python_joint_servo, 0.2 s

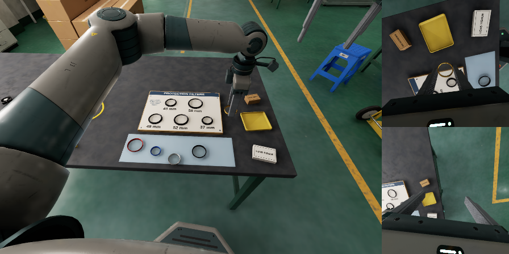R joints 114 31 -104 52 -73 101 -148, 749 -342 1096, 0 0 -100, -20 -98 0, 128. L joints 96 5 -97 82 97 -85 169, 607 -80 884, -1 0 -100, -100 -2 1, 50. Torso joints 619. Camera 132 10 1338, 62 9 -78, 15 -99 0
right.servo_j([1.989, 0.533, -1.816, 0.913, -1.270, 1.767, -2.577])
right.gripper.move(0.128)
left.servo_j([1.674, 0.079, -1.691, 1.439, 1.690, -1.475, 2.942])
left.gripper.move(0.050)
torso.move(0.619)

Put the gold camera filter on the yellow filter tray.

right.servo_j([1.985, 0.536, -1.816, 0.921, -1.271, 1.762, -2.572])
left.servo_j([1.638, -0.092, -1.688, 1.228, 1.670, -1.470, 2.888])
left.gripper.move(0.045)
torso.move(0.622)
